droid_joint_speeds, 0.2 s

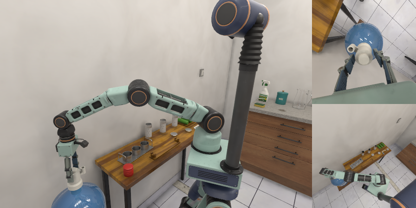R joints -32 61 -15 56 15 64 171, 627 275 109, 0 0 -100, -44 90 0, 69. Torso joints 395. Base. Camera 23 800 684, 31 -90 -30, -94 -33 1

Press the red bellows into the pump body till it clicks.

[0.00, 0.00, 0.00, 0.00, 0.00, 0.00, 0.00, 0.40, 0.000, 0.000, 0.000, 0.00]
